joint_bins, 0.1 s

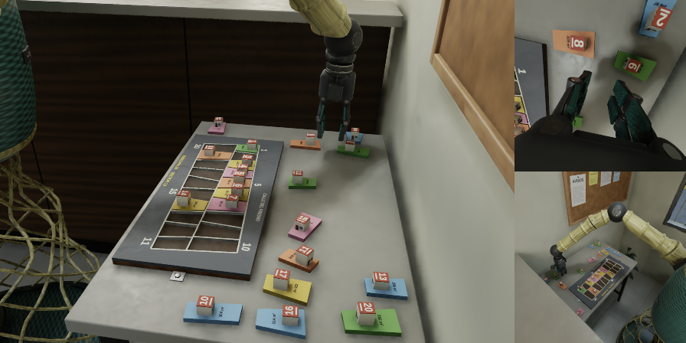R joints 117 10 26 75 -35 -52 -34, 897 -129 82, -2 0 -100, 88 -47 -2, 40. Torso joints 663. Base. Camera 457 -1090 541, 22 84 -49, 97 -24 1

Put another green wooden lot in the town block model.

122 125 129 114 131 123 126 92 128 128 128 128
